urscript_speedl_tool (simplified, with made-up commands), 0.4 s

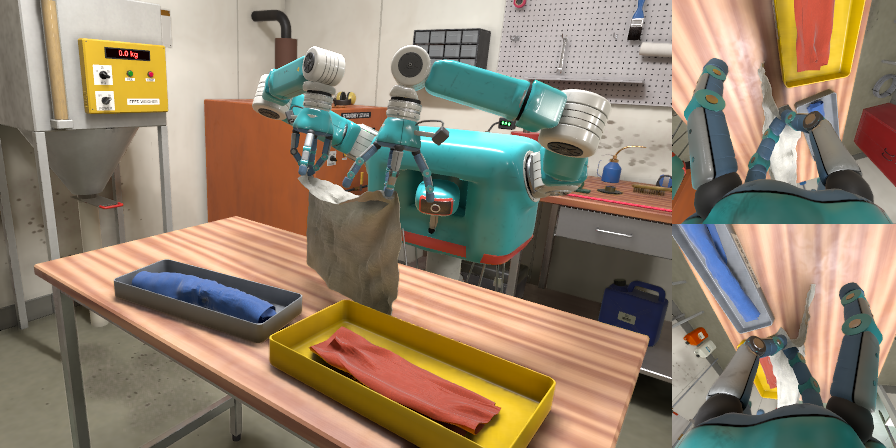R -54 184 1027, -13 98 -14, 99 12 -7, 0, tips 0 -3 122, 75 0 122, 0 6 123, -76 0 122. L 103 185 862, -13 98 -14, -2 -14 -99, 0, tips 0 4 123, 76 0 121, 0 -6 124, -76 0 122. Base. Camera 450, 1 28 96, 100 -4 0

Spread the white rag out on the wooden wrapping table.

right: speedl(in_tool([-0.095, -0.073, -0.068, 0.05, -0.12, -0.40]), a=5)
right: rq_move(255)
right: set_thumb([0.000, 0.000, 0.000])
right: set_index([0.000, 0.000, 0.000])
right: set_middle([0.000, 0.000, 0.000])
right: set_ring([0.000, 0.000, 0.000])
left: speedl(in_tool([-0.022, 0.044, -0.084, -0.12, -0.04, -0.31]), a=5)
left: rq_move(255)
left: set_thumb([0.000, 0.000, 0.000])
left: set_index([0.000, 0.000, 0.000])
left: set_middle([0.000, 0.000, 0.000])
left: set_ring([0.000, 0.000, 0.000])
set_base([0.000, 0.000, 0.000])
